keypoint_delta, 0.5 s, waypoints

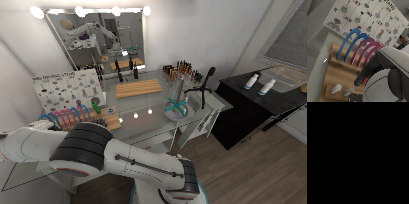R -569 562 279, 9 99 9, -4 -9 100, 9, tips 21 45 176, 22 87 178, 9 62 106, -14 57 93, -31 56 84. Base. Camera 631, 0 69 72, 100 0 0

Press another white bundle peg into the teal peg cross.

R497519501500499504500500495t500500500i499501500m500500500r500500500l500500500 B500500500
